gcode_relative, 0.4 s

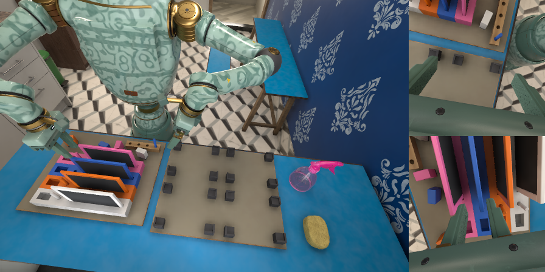R 485 -74 196, 2 17 -99, 100 7 3, 29. L 385 246 231, 0 -41 -91, -100 -1 0, 110. Base. Camera 775 354 724, -62 -1 -79, -10 99 7

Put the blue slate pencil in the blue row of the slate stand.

T1 G91 G1 X-66.0 Y69.2 Z-10.6 A-0.2 B0.0 C0.1 S28.9
